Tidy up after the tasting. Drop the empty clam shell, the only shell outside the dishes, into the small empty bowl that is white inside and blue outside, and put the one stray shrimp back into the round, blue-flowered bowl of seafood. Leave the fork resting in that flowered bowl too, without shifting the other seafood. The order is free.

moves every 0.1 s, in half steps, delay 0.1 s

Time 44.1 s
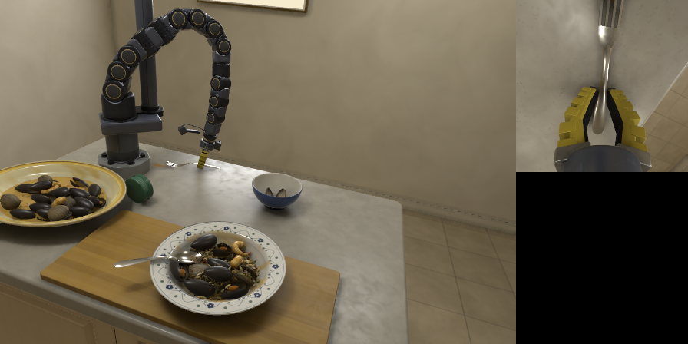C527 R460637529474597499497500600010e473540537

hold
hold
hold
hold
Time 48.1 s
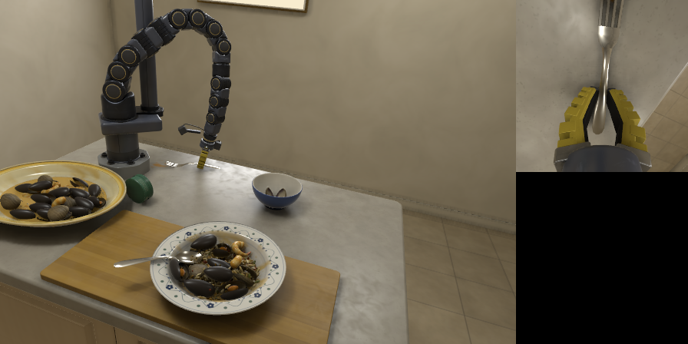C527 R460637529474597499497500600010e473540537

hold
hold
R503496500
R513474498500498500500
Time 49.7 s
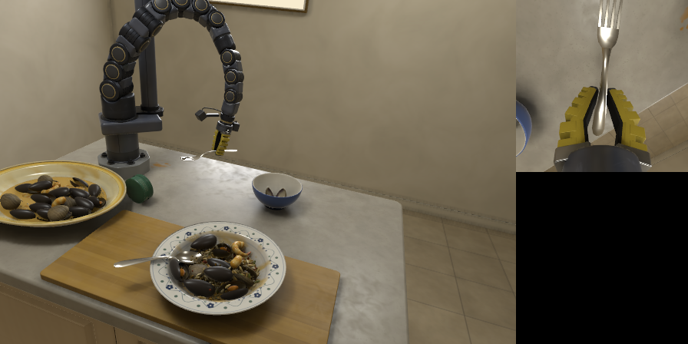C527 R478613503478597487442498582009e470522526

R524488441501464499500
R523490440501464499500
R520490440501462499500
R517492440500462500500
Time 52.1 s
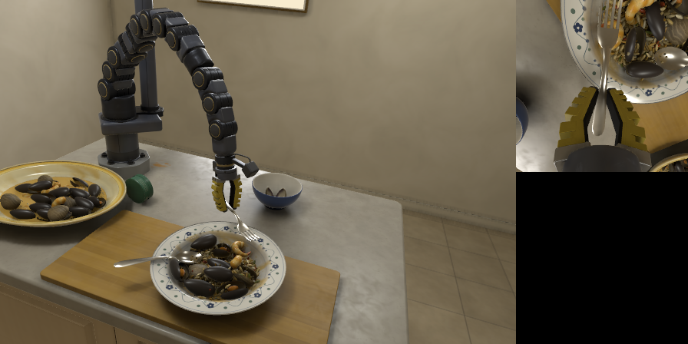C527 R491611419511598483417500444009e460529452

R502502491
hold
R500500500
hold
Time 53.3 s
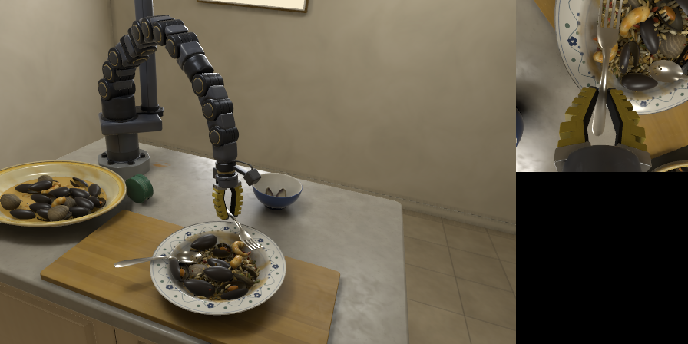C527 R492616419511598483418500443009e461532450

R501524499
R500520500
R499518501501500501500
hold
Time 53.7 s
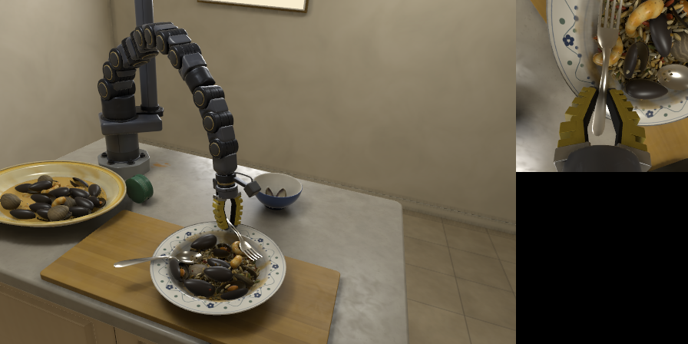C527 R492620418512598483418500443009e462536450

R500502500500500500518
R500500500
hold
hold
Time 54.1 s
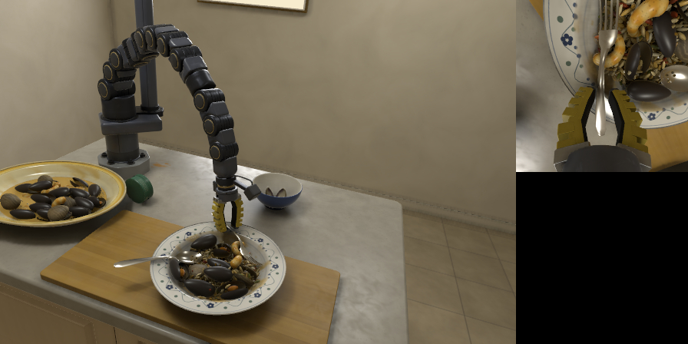C527 R492621418511598483418500443026e462536450

hold
hold
hold
hold
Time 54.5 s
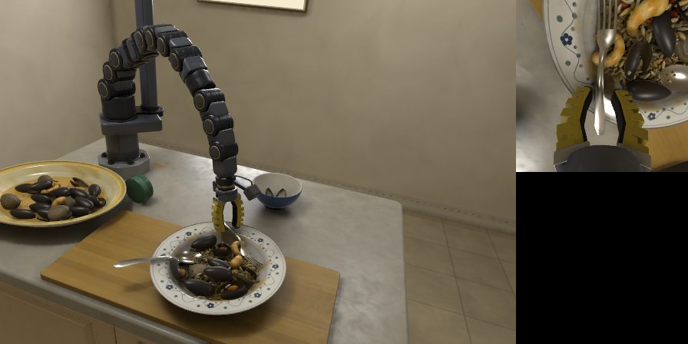C527 R492621418511598483418500443026e462536450

hold
R499478501
R499456501500500500514
R497438503
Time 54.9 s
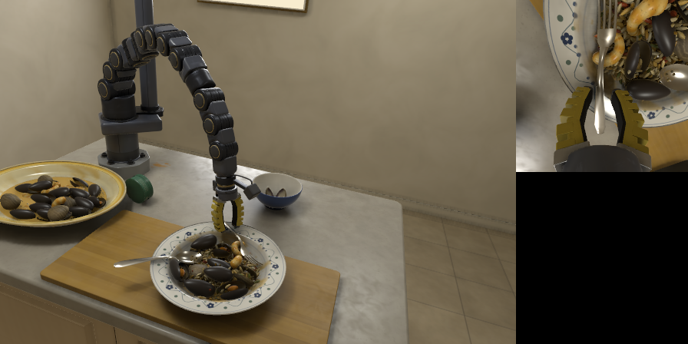C527 R491616419511598483418500443036e461532450

R495426506500500500525
R489416512503500503500
R480416519507500504522
R473418521510500507500
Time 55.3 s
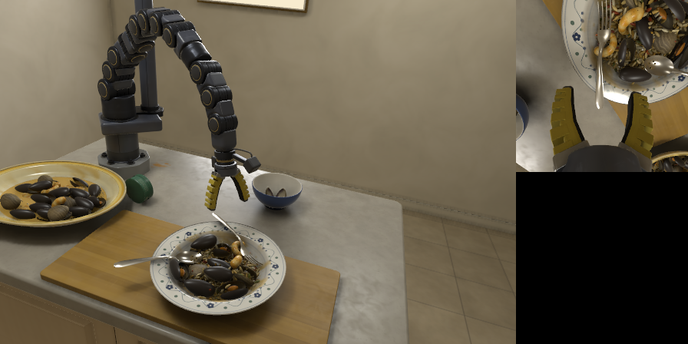C527 R489598421510598485418500443077e456519454

R467426524513500509511
R473442521512500508500
R481462515509500505500
R490480507504500504500
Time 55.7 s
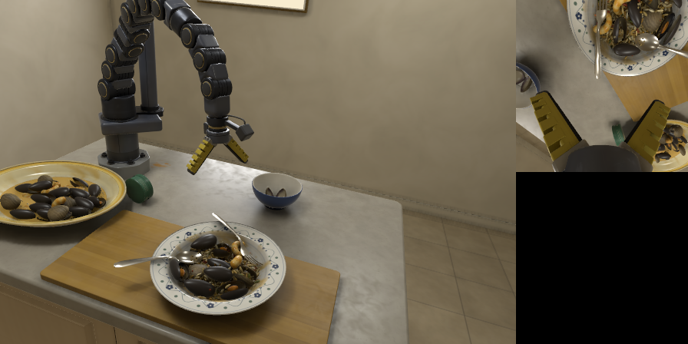C527 R483586426505600494418500443088e451509457

hold
hold
hold
hold
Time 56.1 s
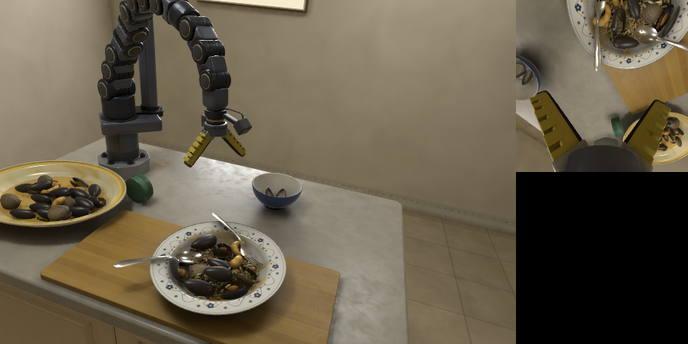C527 R482585426504600494418500443088e451509457

hold
hold
hold
hold
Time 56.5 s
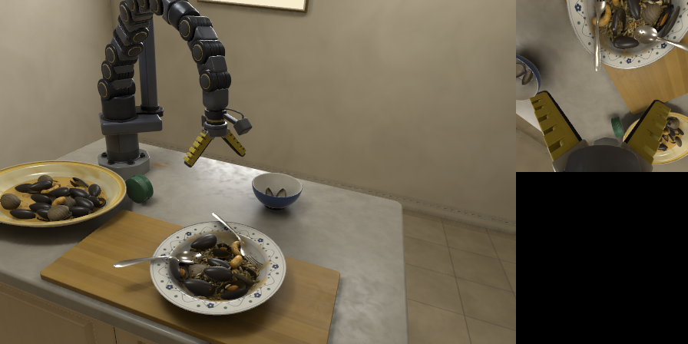C527 R482585426504600494418500443088e451509457

hold
hold
hold
hold
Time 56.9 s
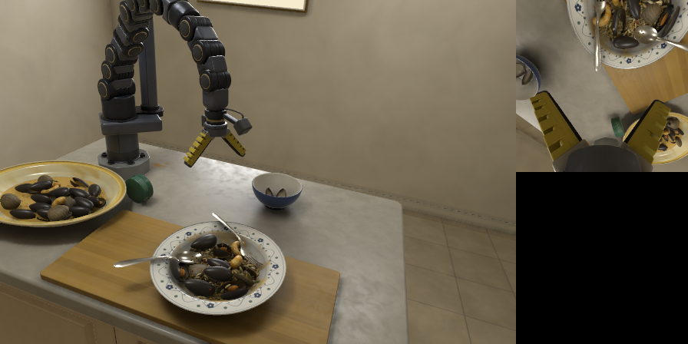C527 R482585426504600494418500443088e451509457

hold
hold
hold
hold
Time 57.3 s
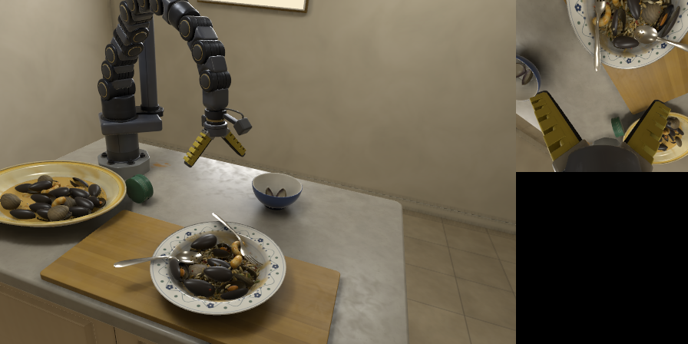C527 R482585426504600494418500443088e451509457

hold
hold
hold
hold
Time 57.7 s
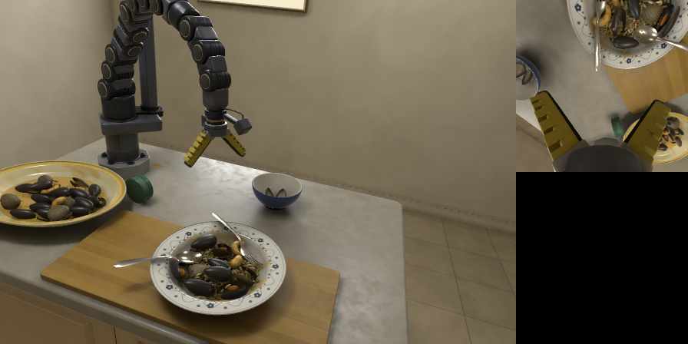C527 R482585426504600494418500443088e451509457

hold
hold
hold
hold
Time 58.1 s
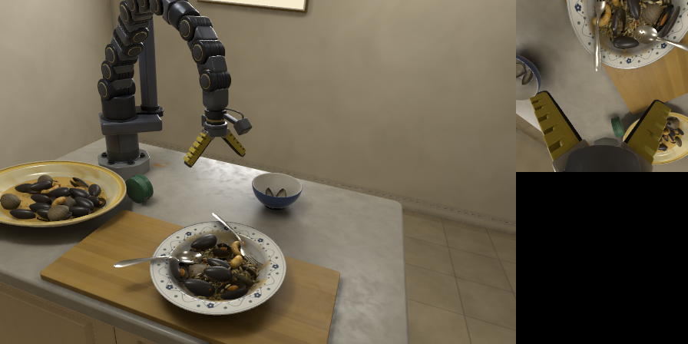C527 R482585426504600494418500443088e451509457

done
